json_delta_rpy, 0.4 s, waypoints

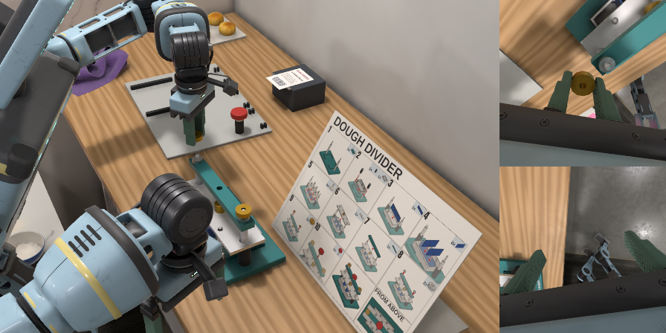R 468 -363 1058, 0 0 -100, -64 -77 0, 110. L 428 176 1004, -1 0 -100, -42 -91 0, 30. Base. Camera 577 -953 1789, -2 79 -61, 100 2 -1

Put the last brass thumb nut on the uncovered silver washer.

{"right": {"position": {"x": -0.2, "y": 0.0, "z": 0.2}}, "left": {"position": {"x": 5.4, "y": -36.8, "z": 2.0}, "rotation": {"roll": -0.3, "pitch": -0.4, "yaw": 9.2}, "grip": 0.00}}
